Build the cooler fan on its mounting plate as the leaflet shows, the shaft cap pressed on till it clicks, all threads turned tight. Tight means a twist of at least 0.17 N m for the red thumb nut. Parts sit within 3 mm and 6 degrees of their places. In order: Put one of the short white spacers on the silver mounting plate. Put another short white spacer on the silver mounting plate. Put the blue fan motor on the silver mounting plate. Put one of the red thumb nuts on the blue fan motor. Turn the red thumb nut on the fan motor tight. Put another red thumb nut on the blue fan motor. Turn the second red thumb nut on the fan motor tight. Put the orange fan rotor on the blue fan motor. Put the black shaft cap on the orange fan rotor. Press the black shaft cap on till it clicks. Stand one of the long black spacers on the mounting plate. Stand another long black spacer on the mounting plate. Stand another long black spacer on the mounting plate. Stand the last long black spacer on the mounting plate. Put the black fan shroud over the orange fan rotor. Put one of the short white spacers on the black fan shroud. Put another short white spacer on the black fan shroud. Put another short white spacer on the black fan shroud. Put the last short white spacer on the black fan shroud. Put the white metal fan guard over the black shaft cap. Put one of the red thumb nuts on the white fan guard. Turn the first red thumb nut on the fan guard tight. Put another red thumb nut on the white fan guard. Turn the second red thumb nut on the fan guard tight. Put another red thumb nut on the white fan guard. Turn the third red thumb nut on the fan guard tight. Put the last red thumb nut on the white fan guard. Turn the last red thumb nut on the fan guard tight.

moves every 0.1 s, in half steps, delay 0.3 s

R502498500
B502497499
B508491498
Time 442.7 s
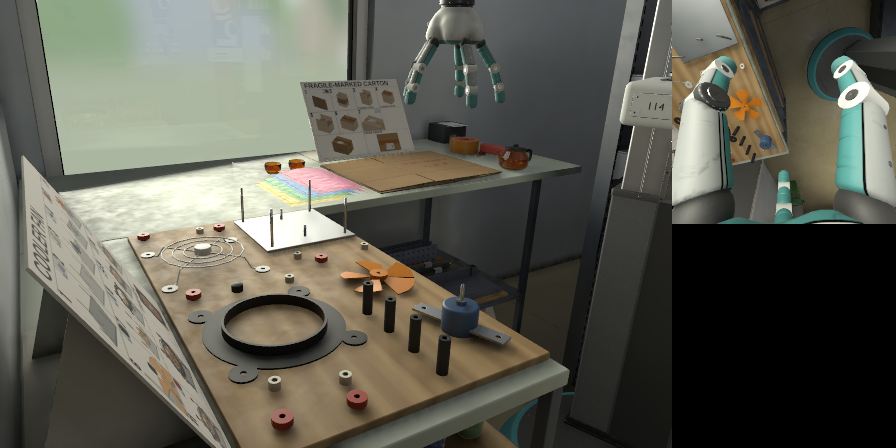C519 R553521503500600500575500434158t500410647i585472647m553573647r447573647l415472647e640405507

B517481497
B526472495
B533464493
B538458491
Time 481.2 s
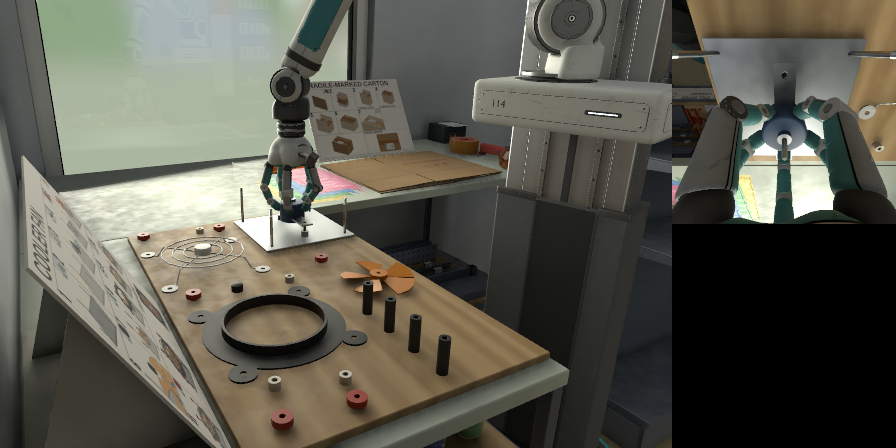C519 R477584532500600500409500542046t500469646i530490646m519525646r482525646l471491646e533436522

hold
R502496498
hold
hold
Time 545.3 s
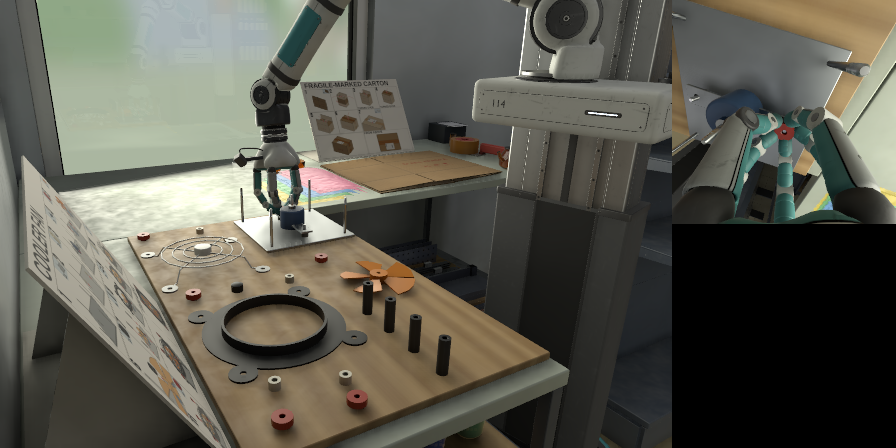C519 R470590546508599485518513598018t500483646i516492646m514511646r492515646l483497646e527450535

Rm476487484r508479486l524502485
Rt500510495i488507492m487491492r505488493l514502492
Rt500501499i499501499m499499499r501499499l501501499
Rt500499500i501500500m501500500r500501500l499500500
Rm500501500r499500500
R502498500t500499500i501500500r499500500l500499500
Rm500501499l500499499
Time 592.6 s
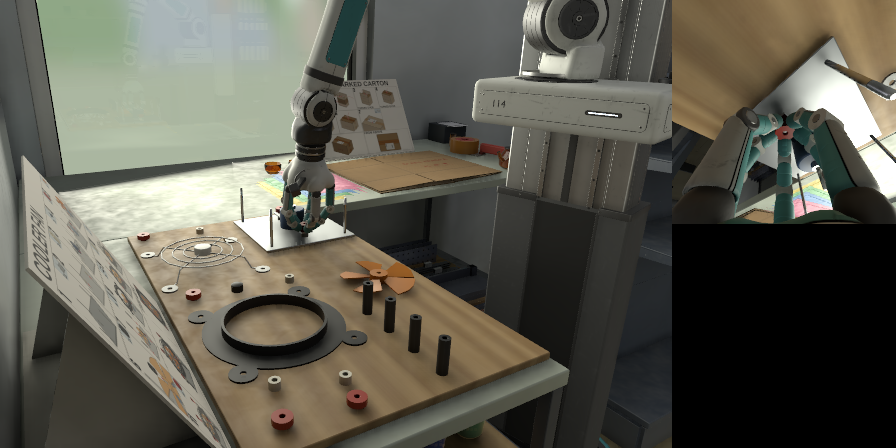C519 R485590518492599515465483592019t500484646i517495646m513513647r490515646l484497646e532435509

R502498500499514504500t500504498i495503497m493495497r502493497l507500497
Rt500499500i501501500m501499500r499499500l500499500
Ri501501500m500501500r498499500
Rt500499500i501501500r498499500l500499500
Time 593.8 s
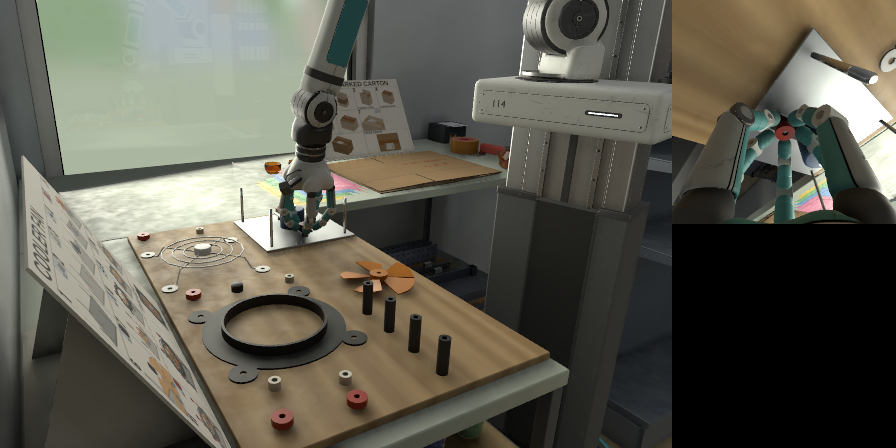C519 R485590518492598515480483596027t500478645i521494646m515515646r488518646l480495645e532435509

R502498500506424489500
R502500500506426489500t500500501i500500501m499500501l500499501
R502498500505454493500t500499501l499498501
Rr500501501
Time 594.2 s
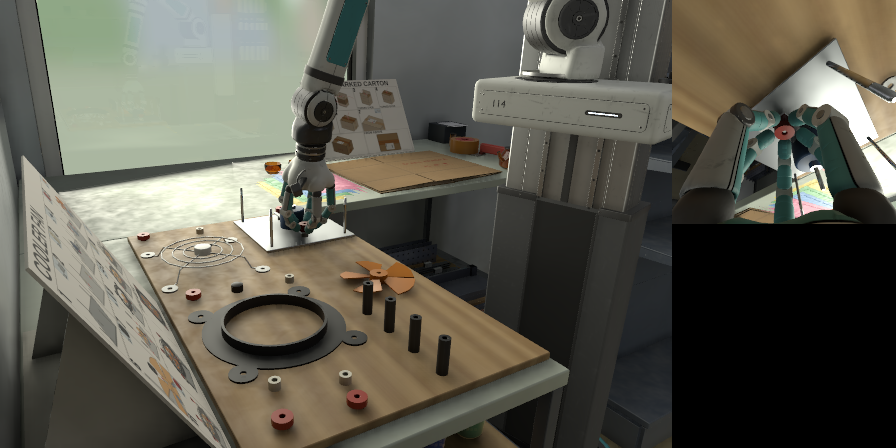C519 R485590518491599515445483582028t500479645i521494646m515518646r488518646l479495646e532435509

R500498500500496500500t500499500i500499500r501503501
Rt500501500i498500500m498499500r501502501l502500500
Rt500504500i495501500m496496500r504499501l505501500
hold
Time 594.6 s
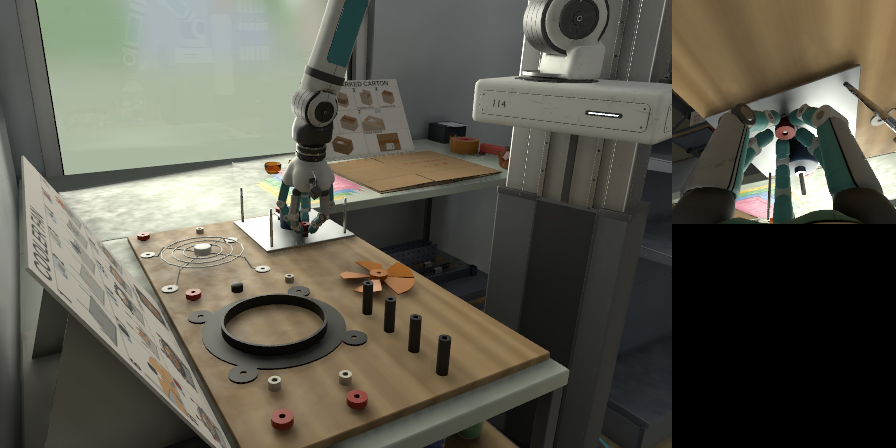C519 R485589518492598515429483568028t500478646i522494647m514518647r486516646l479494647e532435509

Rt500504500i500500499m496495499r504498500l505501500
Rt500504501m496495500r501502500l501500500
Rt500501500i496501499m498498499r503499499l502501499
Rt500506496i486504494m493490493r509491494l511504494
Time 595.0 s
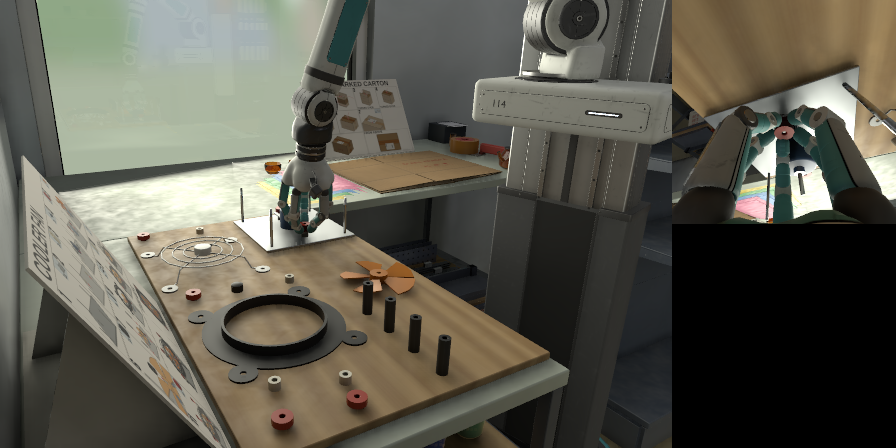C519 R485589518491598515428483568022t500482646i520493648m511516647r487515647l482494647e532435509

Rt500513491i478507488m487483486r515483487l521507487
R502500502500502500500t500517489i472509483m484478482r518479483l526508483
R502500502500510502500i472510482
R502500502500516502500
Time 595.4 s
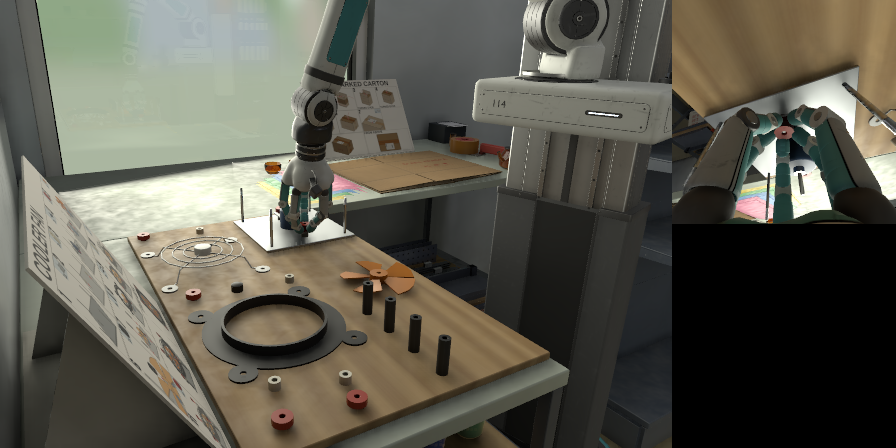C519 R485589518491599515428483568019t500483646i520493647m510514647r487514647l483495647e532435509

R502500502500518502500m484480483r517480484l525506484
R502500500500518502500r516480484
R502500500502520502500
R502500500501520504500t500515491i474514482m482481483l525503484
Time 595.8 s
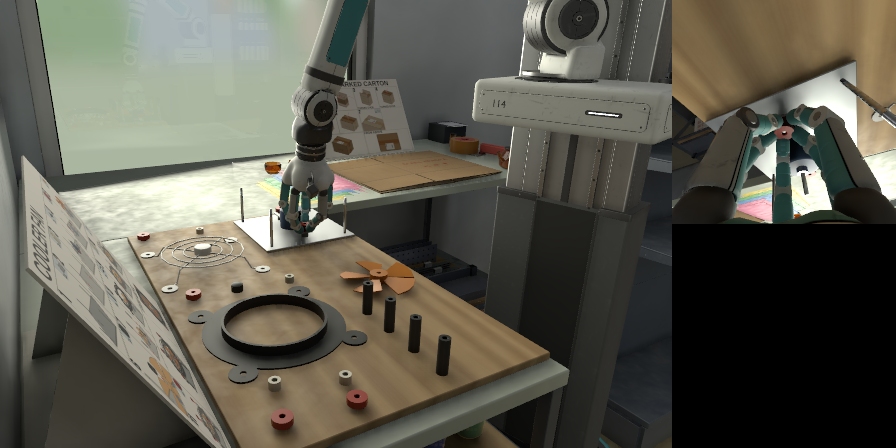C519 R485589518491599514434484574018t500484646i519492647m511513647r489514646l483496646e532435509

R502500500499520504500
R502498500500520502500i475516481m480482483r513478484l525501484
R500498500500520502500i475509483m479484483r511478485l525500485
R500498500500520502500
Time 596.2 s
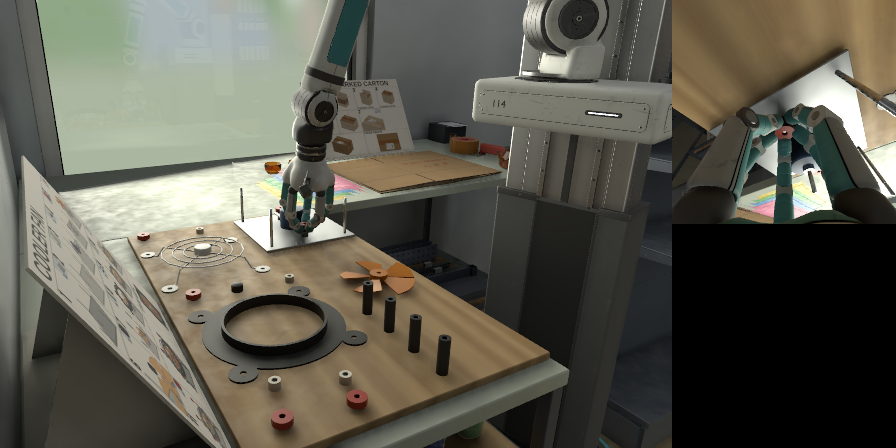C519 R485590518491599514447483583017t500484645i518495647m513511647r491514646l484497646e532435510

Rm477485483
hold
R500498500500502502500i476510483m476486483r509477485
hold
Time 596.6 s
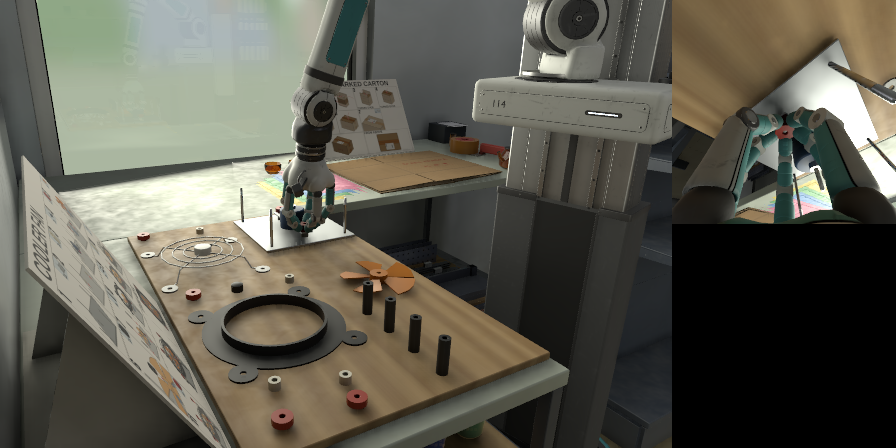C519 R485590518492599515457483589017t500484645i517495646m514511646r492514646l484496646e532435509

hold
R500498500500510502500m475486483r508476485l525501485
R500498500499518504500
R500498500499522504500t501515491i477510484m474487483
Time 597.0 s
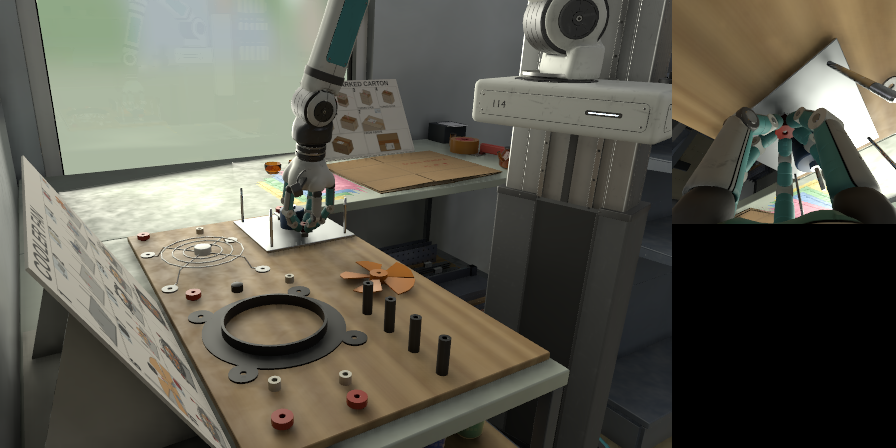C519 R485590518492599515458483589017t500484645i517495646m513511646r491514646l484496646e532435509

R500498500499522504500
R500498500497522504500
R502498500497520504500t501512493i483508489m481487487r506481489l519502489
R502498500499514504500t500504498i494503497m493496497r502493497l507499497
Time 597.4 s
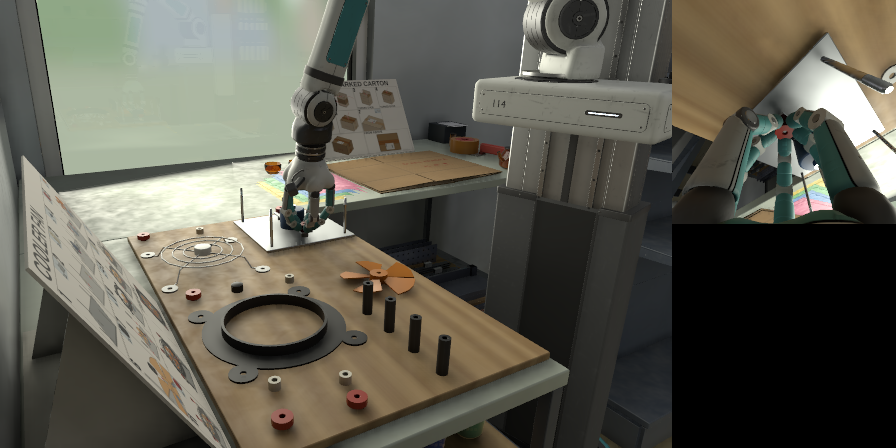C519 R485590518492598515470483594018t500484645i517495646m513512647r491514646l484496646e532435509

Rt500500499i500501500m500501500r499500500l500499500
Rt500499500i500501500r499500500
R500500500i500501500r498500500l499498500
Rt500499500i501500499m499501499
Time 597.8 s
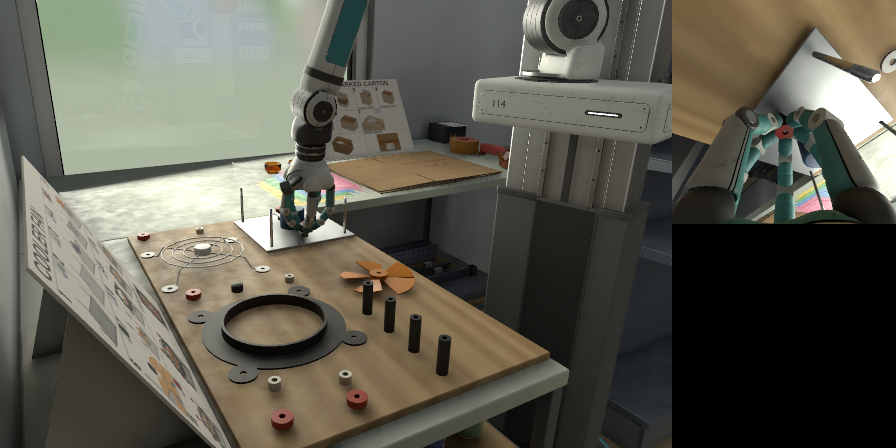C519 R485589518492599515479483596020t500483646i518494647m515511647r492516647l483497646e532435509

Rt500497500i503500499m500503499r498501499l498498499
Rr498501499l498498499
Rm500503500r498501499
Rl499500500
R502498500500496500500t500501500
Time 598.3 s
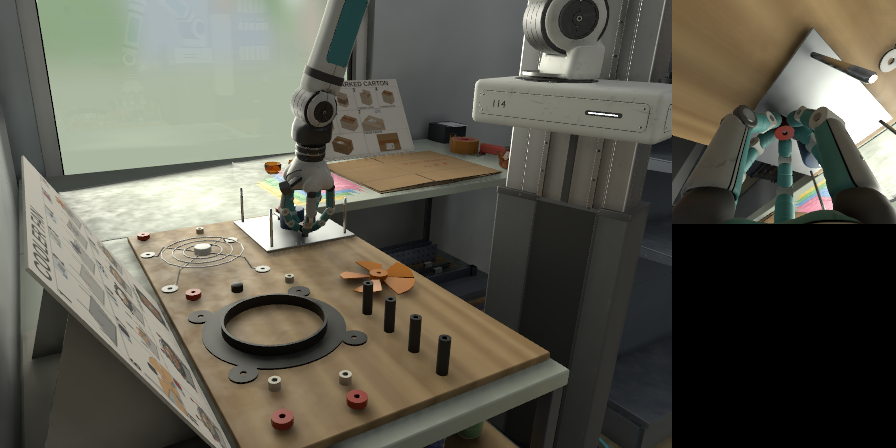C519 R485590518491598515479483596023t500481646i519494646m515513646r490517647l481495646e532435509

R502498502503468494500m501502501r500500501
R504498503506438491500
R504498501506424489500t500499500m500502500l500499500
R502498500506426489500i500499500
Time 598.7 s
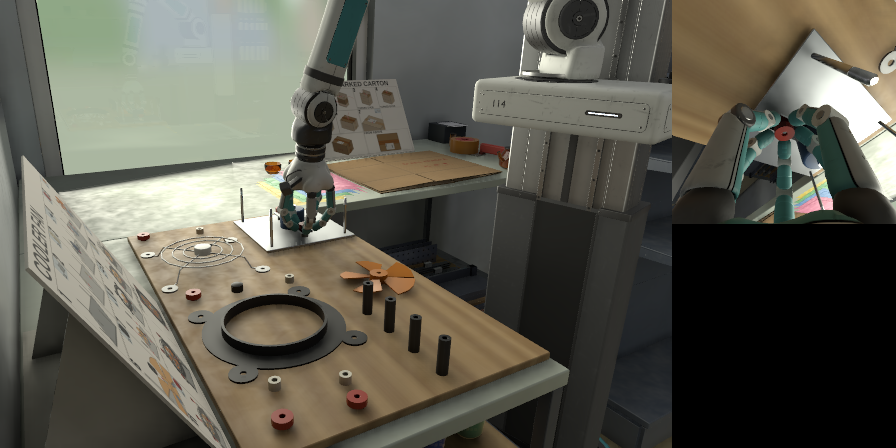C519 R485590518492598515470483594026t500480646i521494646m515515646r488518646l479495646e532435509

R502498500503454492500m499502500r499500500l499499501
Rt500499501
R500498500500498500500i500499500m499501500r501503500
Ri499500500m498500500r501502500l502500500
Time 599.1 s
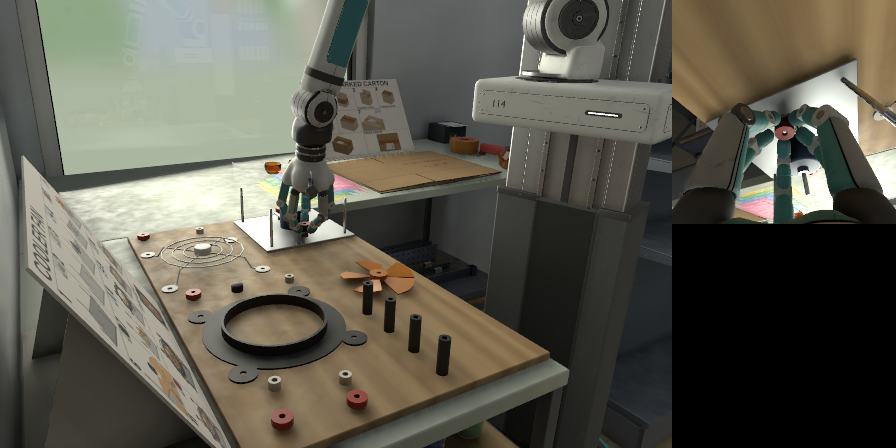C519 R485590518492599515429483569027t500479646i522494646m515517646r486516646l479494646e532435509

Rt500504500i496501500m496497500l505501500
Rt500505500i493502500m495494500l505501500
Rt500505500i501500500m497496500l505501500
Rt500505500i501500500m500500499l505502500
Rt500504498i493502497m496494497r505498498l506502497
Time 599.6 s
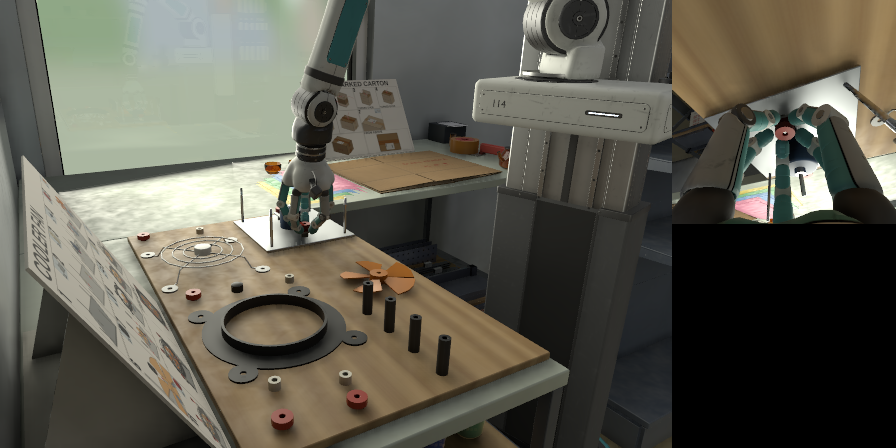C519 R485590518492598515429483568025t500480647i521493647m512517647r486515646l481494647e532435509

Rt500510494i483505492m490486491r510489493l515505491
Rt500516489i475508485m484478484r515482486l523507484
Rt500517490i473509483m484477483r516481485l525508483
R502500502500508502500t500516490m485478483l525508483
R501498504500516502500
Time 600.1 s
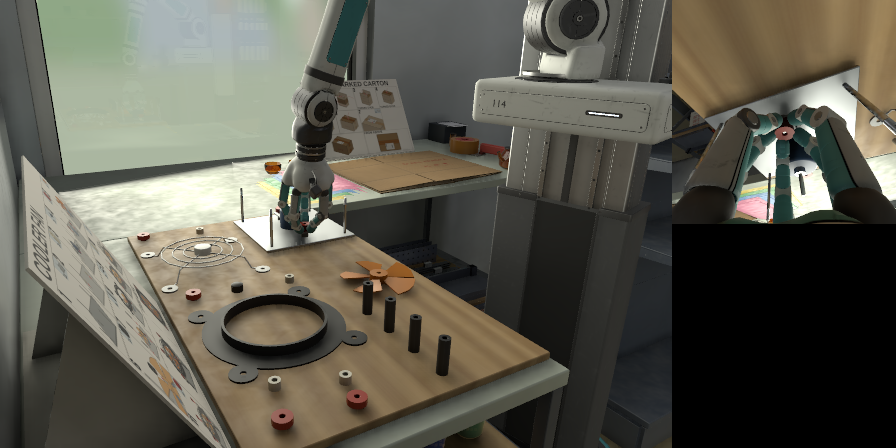C519 R485589518491599515429484568020t500484646i520493647m510515647r486515646l483495647e532435509

R501498504500518502500i474510483
R502498502500518502500i474511483l525507483
R502498502502520502500
R502498502502520502500t500515491i475514483l525505483
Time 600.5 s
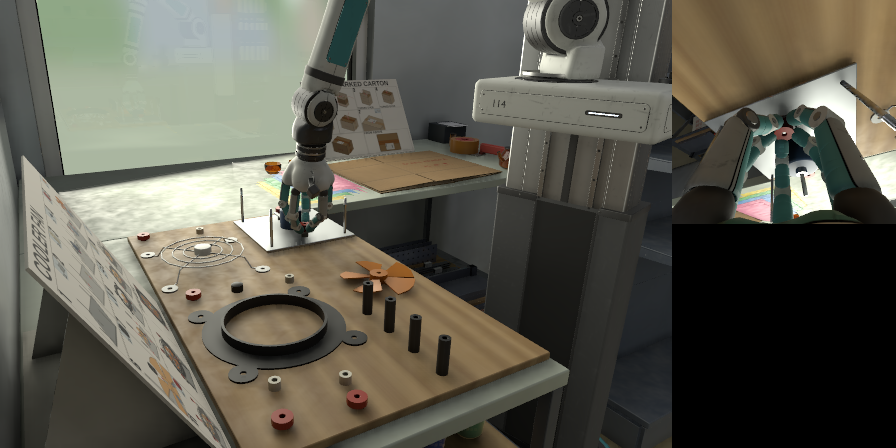C519 R485590518491599514434484574019t500484646i519492647m511514646r487514645l484496647e532435510

R502498502499520504500
R502498502499520504500i476516483m481481483r512481486l525503484
R500498502500520502500
R500498500502518502500m479483483r510481487l524501484
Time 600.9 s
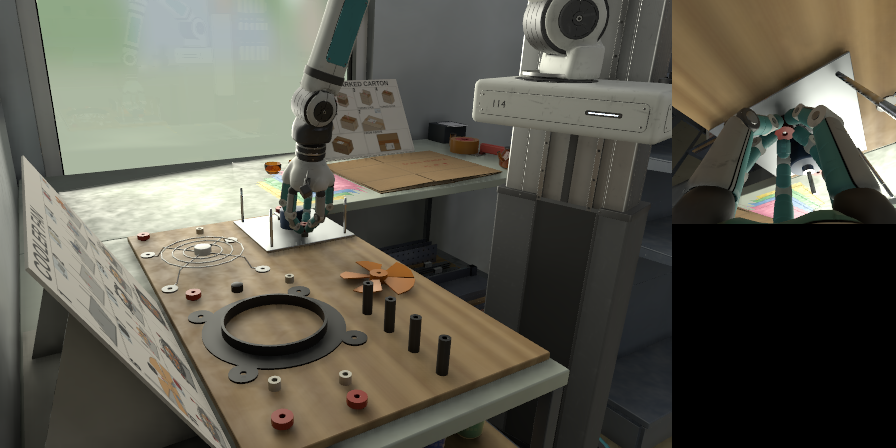C519 R485590518492599514444483581018t500485645i518490647m512513646r489515645l484497646e532435509

R500498500502512502500
Ri478512484m478484483r508480487l525499484
hold
Ri478513483m477485483r508479486l525498484
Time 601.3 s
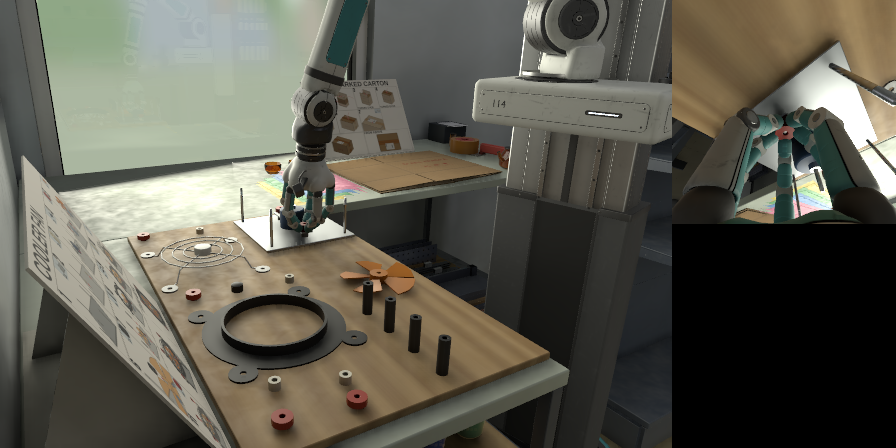C519 R485590518492599515456483588018t500485645i517494646m514512646r491515645l484498646e532435509

hold
R500498502500510502500m476485483r507479486l526497484
R500498502499518504500
R500498502499522504500i478514484m475486483r507478486l526496484
R500498502499522504500
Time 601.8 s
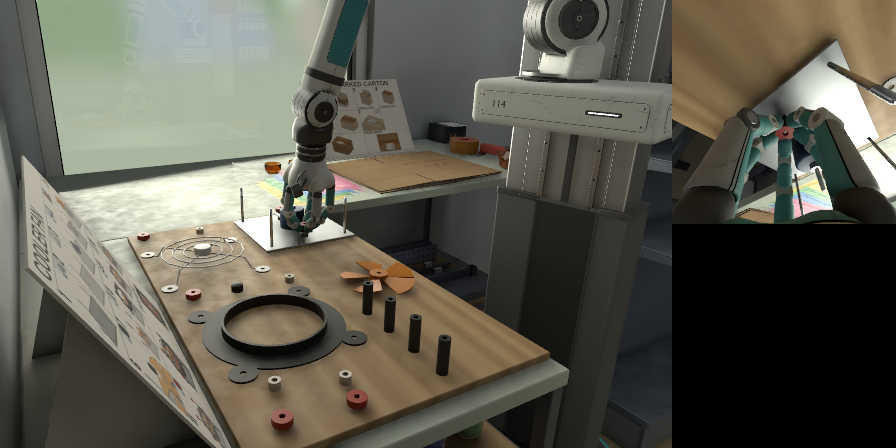C519 R485590518491599515459483590018t500485645i517494646m513512646r490515645l484498646e532435509

R500498502499524504500
R500498502499522504500t501511494i483511489m482486487r505484491l520500489
R500498502499516504500t500504498i494504497m493496497r502494497l507498497
Rt500500499i500500499m499501500r500501500l500499500
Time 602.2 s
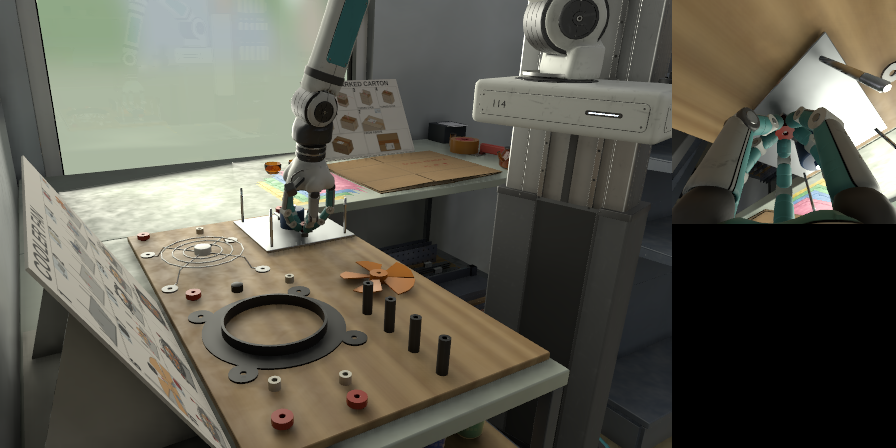C519 R485590518492599515473483595018t500485645i517494646m513512646r490514645l484498646e532435509

Rt500499500i500500499m499502500l499499500
Ri501501500r499500500
Ri501501500m499502500r499500500l500498500
Rt500498500i502501500m501503500r498501500l498498500
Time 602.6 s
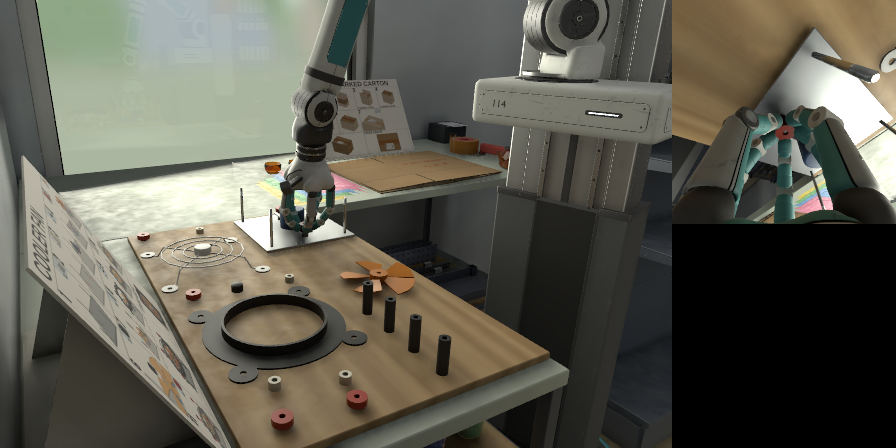C519 R485590518491598515479483596021t500483646i518492646m515512647r490516645l482499646e532435509

R502498500500500500500i502500499l498498499
Rt500498499m501503499l499498499
Ri500500499
R502500502500494500500i499500500m501503500r501499500
R502500502503468494500t500501500m501503501
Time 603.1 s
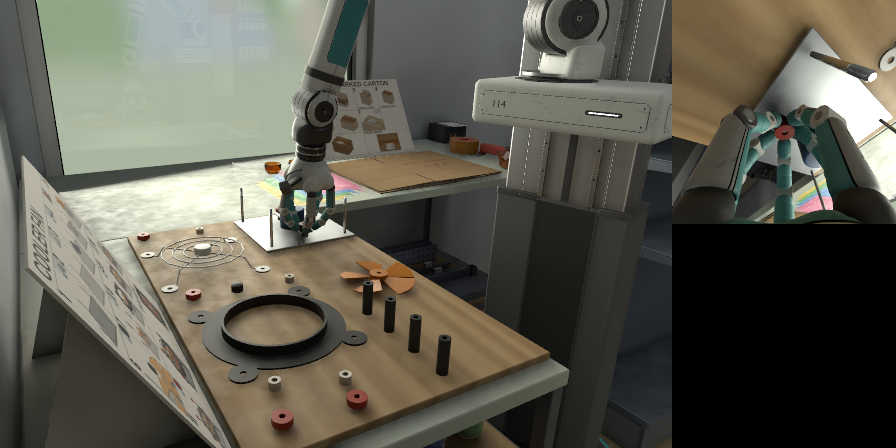C519 R485589518491598515480483596024t500481646i520493646m515514646r488517645l480497646e532435509

R502498500506440491500i500500501l500501501
R502498500506424489500t500500501m500502501l499500501
R502498500506426489500t500499501m499500501l499499501
R502498500503454492500l499499500
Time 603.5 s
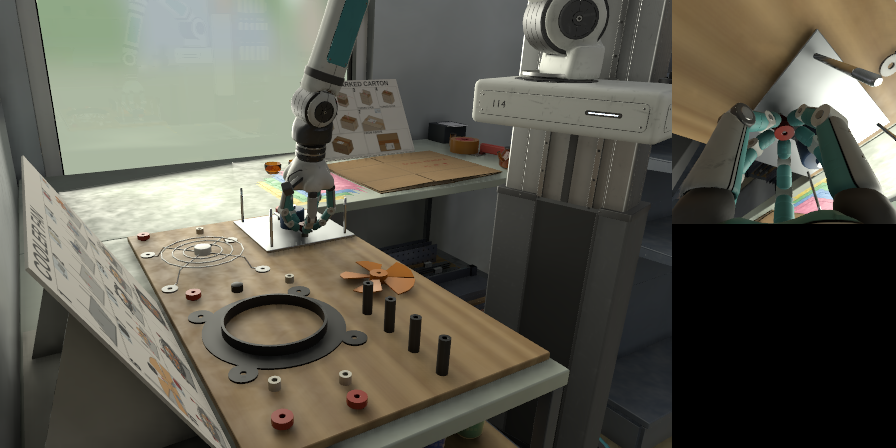C519 R485590518491598515470483594025t500480645i520493646m516516646r488516645l480496645e532435509

hold
R502498500500496500500
Rt500500501i500499500m496499500r501503501l502498501
R500498500500500500500t500503501m494497500l505499501
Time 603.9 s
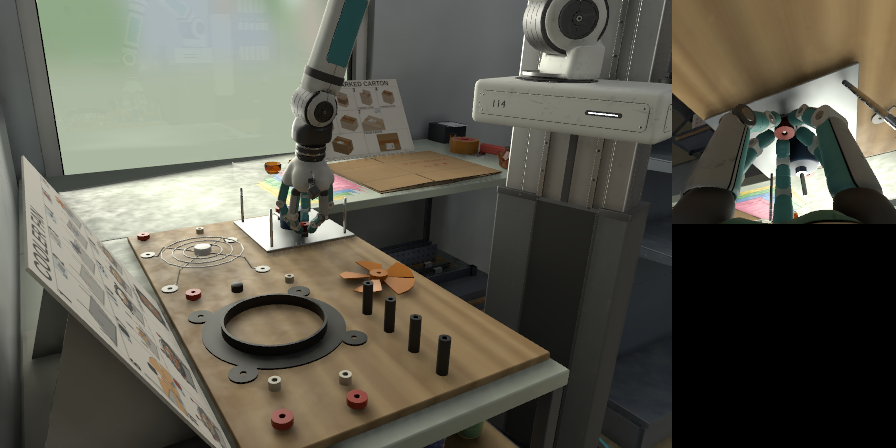C519 R485590518492599515429484569026t500480646i521494647m515517647r487515646l479496646e532435509

Rt500504501m495496500l505500500
Rt500505500m499499500l506502500
R502500502t500504498i496502498m496495497r504498499l505502498
Rt500510494i486505493m490487491r510490493l514505492
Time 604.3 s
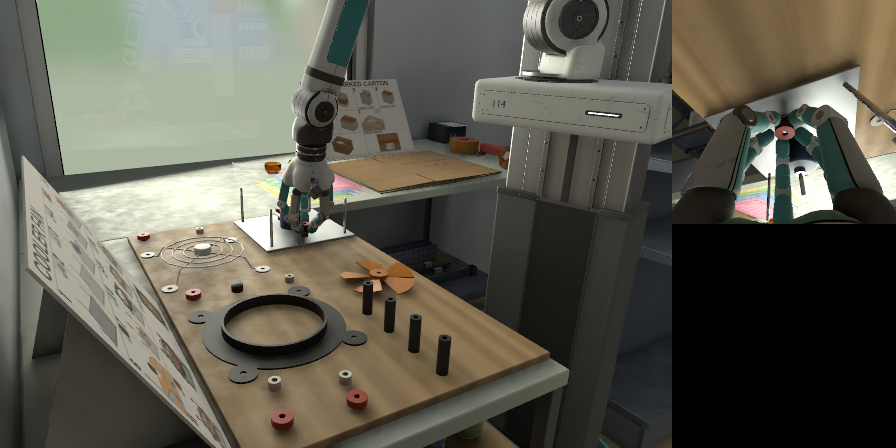C519 R485589518491598515429483568024t500481647i521493647m512516648r486515646l481494647e532435509

Rt500516490i478507487m484479484r515482487l522507485
Rt500517489i475509484m483477481r515480484l524508482
Rm483478482r515481485l524508483
R502498502500508502500t500516490
R502498502500516502500m482480483
